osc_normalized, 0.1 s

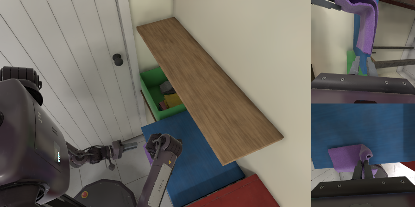R 472 -21 896, 18 9 -98, -4 -99 -9, 6. L 365 125 830, 96 0 -27, -27 0 -96, 18. Base. Camera 335 -364 1800, 20 58 -79, 93 -38 -5

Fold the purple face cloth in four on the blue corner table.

[0.000, 0.018, 0.002, -0.018, -0.014, -0.001, 0.92, 0.000, 0.000, 0.000, 0.000, 0.000, 0.000, 0.67, 0.000, 0.000, 0.000]
